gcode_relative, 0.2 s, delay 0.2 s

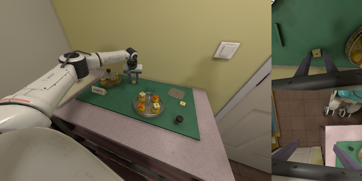R 400 -299 263, 0 0 -100, 0 100 0, 128. L 678 390 18, 32 15 -94, -43 90 0, 42. Base. Head 32 39. Camera 143 45 432, 66 41 -63, 52 -85 0

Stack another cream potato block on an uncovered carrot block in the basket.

T2 G91 G1 X0.0 Y0.0 Z0.0 A0.0 B0.0 C0.0 S26.0
